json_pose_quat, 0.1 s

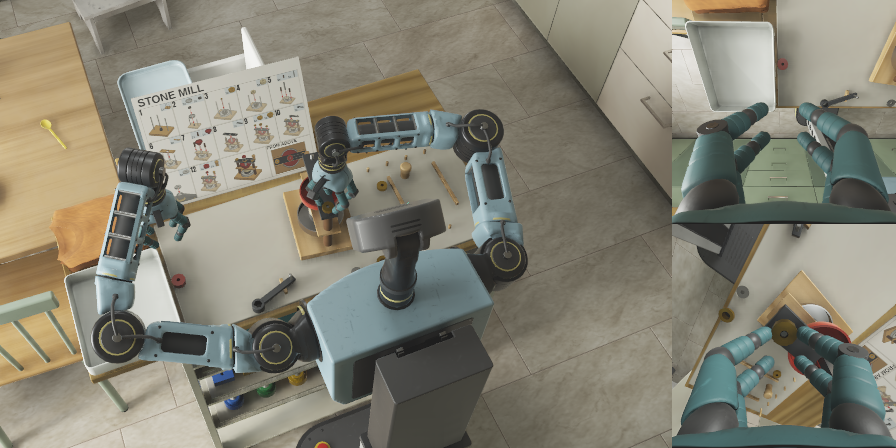R 422 -21 194, 0 0 -100, 80 61 0, 24, tips 18 -20 131, 19 21 131, -19 19 131, -19 -19 131. L 403 360 300, 0 -1 -100, 0 -100 1, 31, tips 19 23 131, 19 -24 131, -19 -24 131, -19 24 131. Base. Camera -532 362 1649, 51 -21 -83, -37 -93 1
{"right": {"position": [0.422, -0.021, 0.194], "rotation": [0.001, 0.444, 0.896, -0.001], "gripper": 0.024, "thumb": [0.018, -0.020, 0.131], "index": [0.019, 0.021, 0.131], "middle": [-0.019, 0.019, 0.131], "ring": [-0.019, -0.019, 0.131]}, "left": {"position": [0.403, 0.360, 0.300], "rotation": [0.004, 1.000, 0.001, 0.000], "gripper": 0.031, "thumb": [0.019, 0.023, 0.131], "index": [0.019, -0.024, 0.131], "middle": [-0.019, -0.024, 0.131], "ring": [-0.019, 0.024, 0.131]}, "base": [0.000, 0.000, 0.000]}

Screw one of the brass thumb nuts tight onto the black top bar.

{"right": {"position": [0.415, -0.024, 0.194], "rotation": [0.001, 0.593, 0.805, -0.002], "gripper": 0.007, "thumb": [0.018, -0.012, 0.128], "index": [0.019, 0.009, 0.127], "middle": [-0.019, 0.007, 0.127], "ring": [-0.019, -0.006, 0.127]}, "left": {"gripper": 0.032, "thumb": [0.019, 0.024, 0.131]}}
